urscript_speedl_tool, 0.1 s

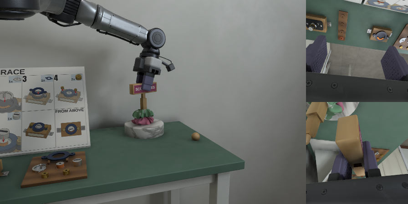R -35 105 862, -20 97 -17, 65 0 -76, 22. L -641 -34 637, 0 100 0, 95 0 30, 94. Camera 298, 0 18 98, 100 1 0

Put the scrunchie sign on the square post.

speedl(in_tool([0.078, -0.141, -0.088, 0.00, 0.00, 0.00]), a=5) # right
rq_move(255) # right
speedl(in_tool([0.000, 0.000, 0.000, 0.00, 0.00, 0.00]), a=5) # left
rq_move(0) # left
